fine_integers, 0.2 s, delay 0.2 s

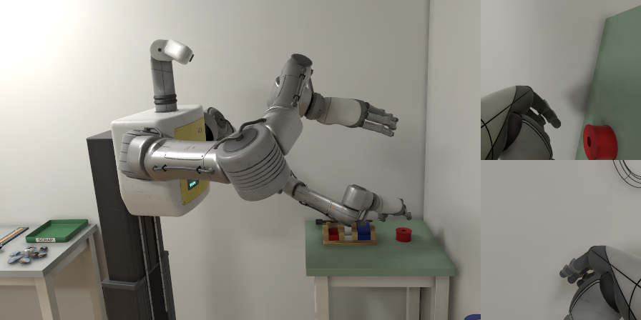R 612 -4 544, 46 76 -47, 86 -51 1, 104, tips 9 -10 133, 25 112 135, 7 113 135, -11 113 131. L 708 464 93, 16 72 -68, -98 5 -18, 49, tips 11 -6 134, 16 -96 136, 7 -47 80, -11 -44 71. Base. Camera 606 -1111 732, -28 93 -24, 96 27 -8
61195,-432,54368,-20223,-11541,-12266,10370,876,-997,13307,2490,11224,13492,654,11267,13535,-1139,11307,13135,70788,46375,9260,-17081,16567,5509,4923,1128,-598,13392,1594,-9557,13565,683,-4725,7985,-1075,-4364,7143,0,0,0

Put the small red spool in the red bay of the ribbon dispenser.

61177,-422,54378,-20209,-11543,-12281,10370,877,-993,13308,2491,11222,13493,655,11266,13535,-1140,11305,13136,72972,46390,7516,-14542,17795,7252,4951,1158,-581,13397,1590,-9552,13567,685,-4724,7983,-1074,-4364,7153,-21,18,0
